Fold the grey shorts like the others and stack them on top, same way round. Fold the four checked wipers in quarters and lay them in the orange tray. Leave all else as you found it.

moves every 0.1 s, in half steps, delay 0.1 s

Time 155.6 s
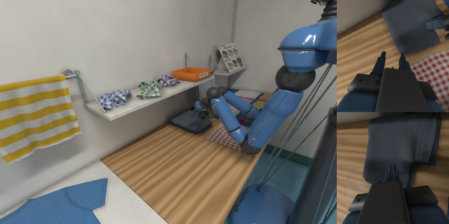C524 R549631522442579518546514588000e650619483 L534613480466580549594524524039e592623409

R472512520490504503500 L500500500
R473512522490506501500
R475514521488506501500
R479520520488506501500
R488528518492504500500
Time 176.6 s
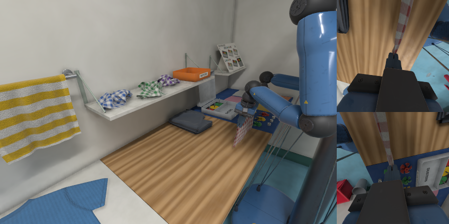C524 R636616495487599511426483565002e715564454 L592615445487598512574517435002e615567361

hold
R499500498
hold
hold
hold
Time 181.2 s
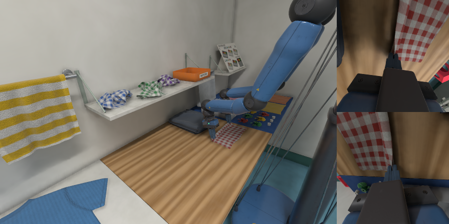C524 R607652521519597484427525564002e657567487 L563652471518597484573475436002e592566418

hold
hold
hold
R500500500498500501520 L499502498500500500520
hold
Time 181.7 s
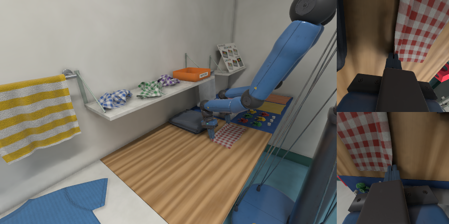C524 R606653521519597484427525564002e655566489 L562652472519597483573474436002e591565420

hold
hold
hold
hold
hold
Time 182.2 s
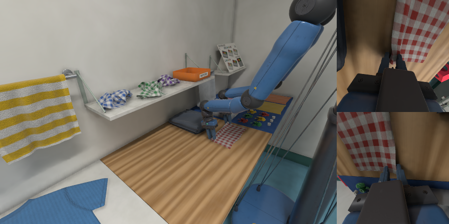C524 R606653522519597483427526563022e655566489 L562653472519597483573474436022e591565420

hold
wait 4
R498498501 L499498502
R495498505 L495498505
R489494511 L489492511
R483486515502500499500 L481486515
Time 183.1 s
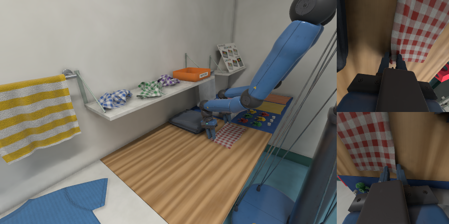C524 R605653522519597483427526563022e655565489 L561652472519597483573474436022e590565420

R483472513505500503505 L481472515503500505505
R490454509509500510500 L490456509509500510500
R499446502509504512509 L499448502511498511508
R501452498511512510500 L501448498511494511500
R499466496510522508500 L499452496509488510500
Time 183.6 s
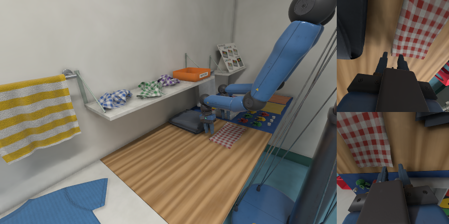C524 R602642525513599489427517567031e658567487 L558642476512599490575484436030e592566417

R498478494505530503500 L497462495506482509500
R498484492502532501504 L494468491506480507500
R495486491504534501500 L494472487505480505500
R498488484504534501500 L495472481505480505503
R500488477504534501500 L495472474505480505500
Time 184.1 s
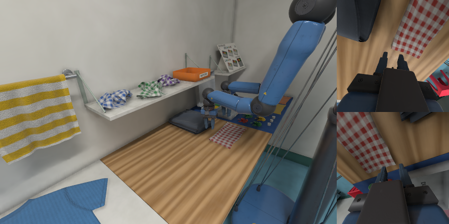C524 R601636523507599492450510586035e663569483 L557632473506600498586494449030e597569408

R499486473502534501504 L494472469505480505504
R498488471502534501500 L493474467503480505500
R498492469504534499500 L490478463503480505500
R497492466504534499500 L489480458505480505500
R498492461502536501504 L487480454506480507500
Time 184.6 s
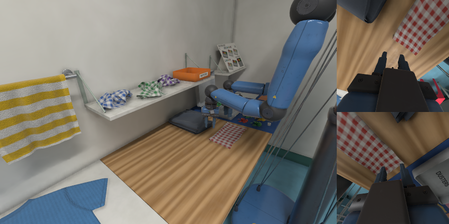C524 R601633515504600494481506598039e667570479 L555625463501600504594500467034e602571400

R497492459502536501500 L488482449506480507500
R498494455504534501500 L487484445505480505503
R498496453504534501500 L486486442503480505500
R499498451502532501504 L486488440503480505504
R497496451502532501500 L486490440503482505500
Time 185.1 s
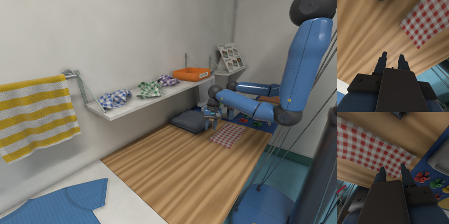C524 R600632502502600497515503599047e673571474 L551620448494599509599507486036e611572389

R498498453502530501500 L486494440503484505500
R498498453502528501500 L486496440503484505500
R499498457502524499500 L487496445503486505500
R499500465502520499500 L490498455503488503500
R498500476502514501503 L492498469502490501500
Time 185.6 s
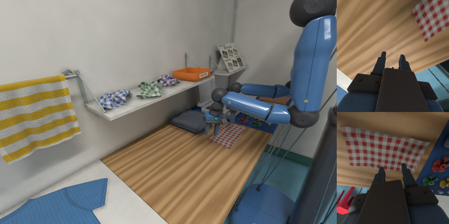C524 R600631490501600500540500592047e677572472 L547618432488599511599511502038e620571383

R498500484500510500500 L495500481501494502500
R500500492 L497500490
hold
hold
hold
hold
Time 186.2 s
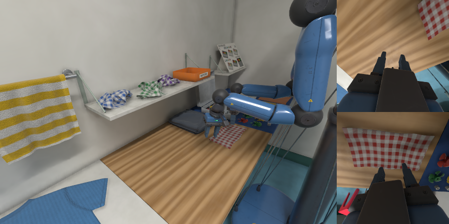C524 R600631487501600500545500589050e678572471 L546618428487598512599512506038e623570383

R498502499500502500500
R496504499
R493508498501504502500
R491514496501508502500
R489520497500512500500
R484524496500514500497
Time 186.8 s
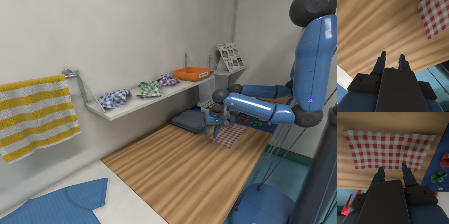C524 R598633486500600500549500587050e677572471 L546618428487598512599512506038e623570383

R484530496500516500500
R486532495500516500500
R489532497500516500500
R491532498500518500500
R493532498500518500500
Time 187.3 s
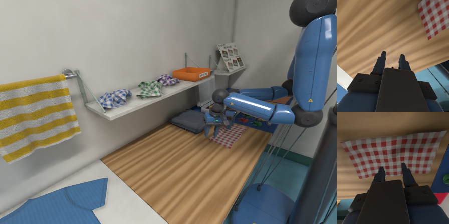C524 R594642485501600500561499579047e672571472 L546618428487598512599512506038e623570383

R496534499501514502500
R500534500501508502500
R502530499
R500524500
R500518500
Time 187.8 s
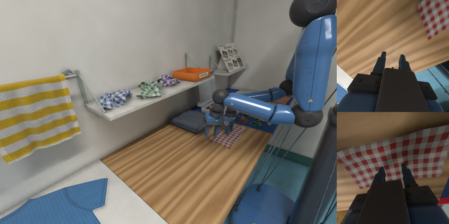C524 R593652485500600501570500572047e669571472 L546618428487598512599512506038e623570383

R500512500
R498508501
hold
R500500500500500500497
hold
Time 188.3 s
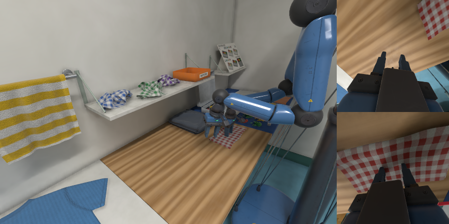C524 R593655485500600501570500572047e668571472 L546618428487598512599512506038e623570383

hold
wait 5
R500504500
R500506500
R502508499
hold
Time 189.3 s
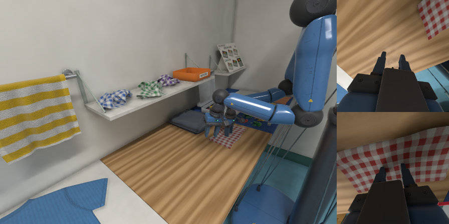C524 R593655485500600501570500572045e668571473 L547618428487598512599512506038e623570383

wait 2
R502506499
R502506499499500498492
hold
R502506501500500500500
hold
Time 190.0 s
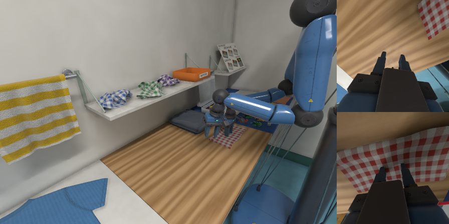C524 R593655485500600500570500572039e668571473 L547618428487598512599512506038e623570383

hold
R502506499500500500503
R502506499500500500494
hold
hold
R502508499499500498490
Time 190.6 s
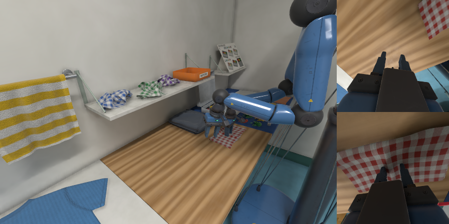C524 R593655485500600500570500572039e668571473 L547618428487598512599512506038e623570383

R502506501499500498496
R502506501500500500503
R502506499500500500495
hold
R502508501500500500490
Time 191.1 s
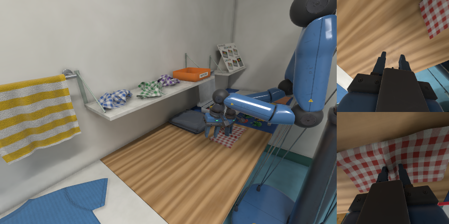C524 R593655485500600500570500572033e668571473 L547618428487598512599512506038e623570383

R502506501500500500490
R502506501500500500490
R502506499500500500504
R502506499499500498496
hold
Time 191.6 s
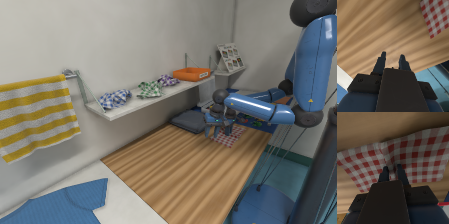C524 R593655485500600500570500572026e668571473 L547618428487598512599512506038e623570383

R502506499500500500500
hold
R502506499500500500490
R502506499500500500491
hold
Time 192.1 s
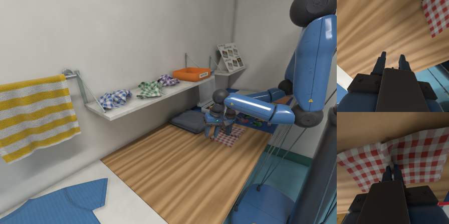C524 R593655485500600500570500572011e668571473 L547618428487598512599512506038e623570383

hold
R502508499499500498496
hold
R502506501500500500500
hold
R502506499
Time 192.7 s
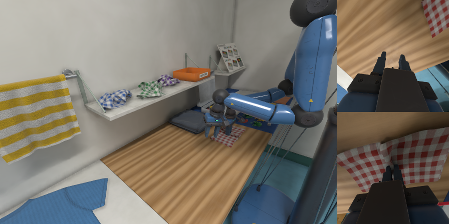C524 R593655485500600500570500572010e668571473 L547618428487598512599512506038e623570383

hold
R502506499500500500495
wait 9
R502502499
R504498499
R502486499
R500474500
R500462500
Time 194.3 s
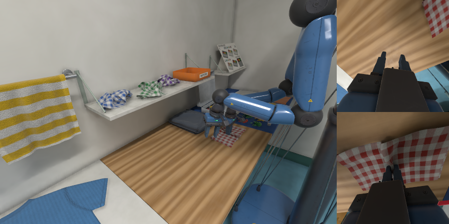C524 R593652485500600500570500572010e669571472 L546618428487598512599512506038e623570383

R502456499
R502452499
R501450502
R501450502
R500450500
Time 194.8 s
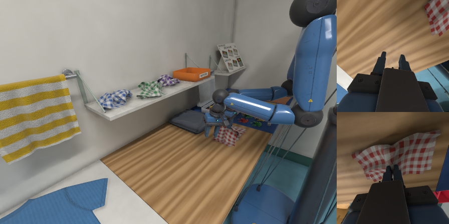C524 R594638485500600500570500572010e672571472 L546618428487598512599512506038e623570383

R500450500502500501500
R499450502505500503500
R499450502505500503500
R499450502503500503500
R499452502503500505500
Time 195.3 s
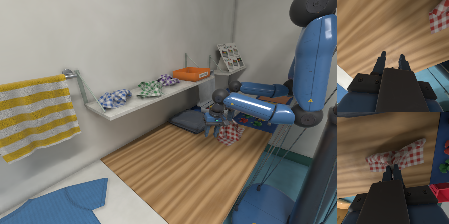C524 R593625485497600503570500572010e674571472 L546618428487598512599512506038e623570383

R497454503
R497462503502500501500
R497470503503500503500
R498478501
R500488500502500499500
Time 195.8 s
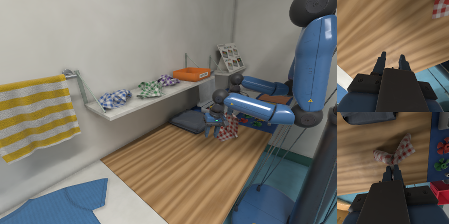C524 R593615486494600506570500572010e674571471 L546618428487598512599512506038e623570383

R501494502
hold
R500500500
hold
hold
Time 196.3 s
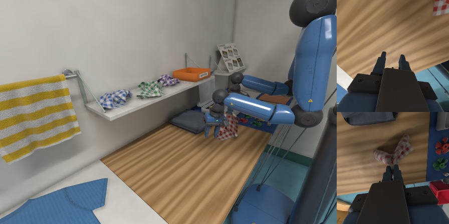C524 R593614486494600506570499572010e674571471 L546618428487598512599512506038e623570383

hold
hold
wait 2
R497502503
R493504506
R489506511
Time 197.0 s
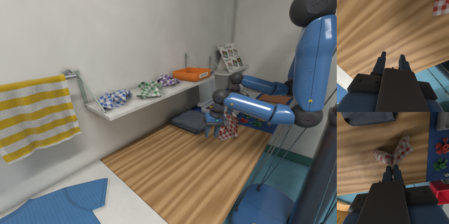C524 R592614487494600506570499572010e673571472 L546618428487598512599512506038e623570383

R484510517
R477516521498500499500
R470520527
R469524529
R470526529499500498500
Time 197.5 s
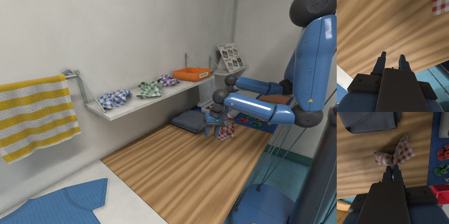C524 R586618492495600505570500572010e667571473 L546618428487598512599512506038e623570383

R472528526
R474532526498500499500
R473534524
R473534524
R475536523
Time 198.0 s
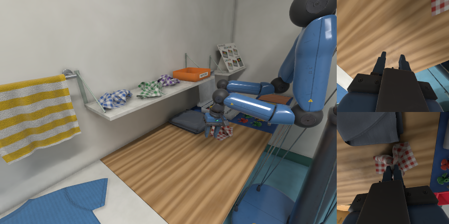C524 R578627499497600503570500572010e658568477 L546618428487598512599512506038e623570383

R477538521
R480540518
R485542514
R489544511
R492544508
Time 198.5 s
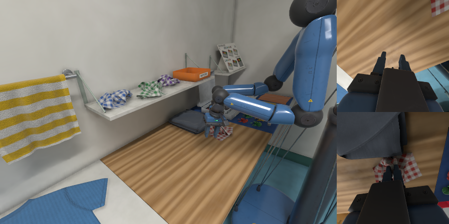C524 R572640505497600504570500572010e649565480 L546618428487598512599512506038e623570383

R495538505
R497528503
R500520500
R500512500500500500526
hold
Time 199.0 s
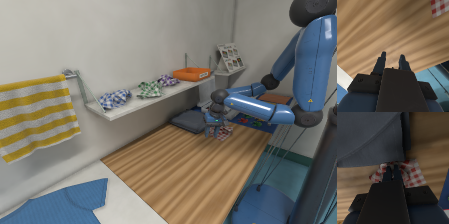C524 R571648506497600504570500572010e646564481 L546618428487598512599512506038e623570383

hold
hold
hold
hold
hold
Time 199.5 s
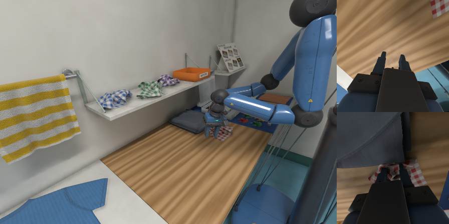C524 R571648506497600504570500572036e645563481 L546618428487598512599512506038e623570383

hold
hold
hold
hold
R500494500
R500484500
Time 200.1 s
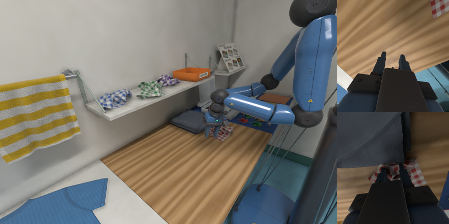C524 R571647506497600504570500572036e646564481 L546618428487598512599512506038e623570383

R502470499
R501458498
R503450497501504502500
R505448497501510502500
R512458497501520502500
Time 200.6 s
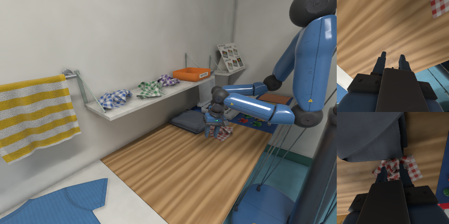C524 R572637505496600504571500570036e649565480 L546618428487598512599512506038e623570383

R520468497501528502500
R529474498499530504500
R539478498499530504500
R549480497499530504500
R556482499501530504500
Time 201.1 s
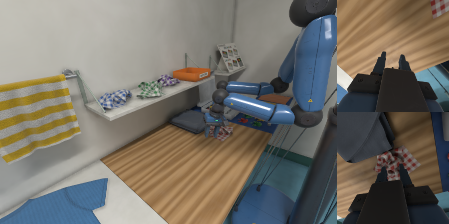C524 R581628505493600505589504546036e661569477 L546618428487598512599512506038e623570383

R566484499501528504500
R572486499499528504500
R577488500499528502500
R577490500501526502500
R577494500501524504500
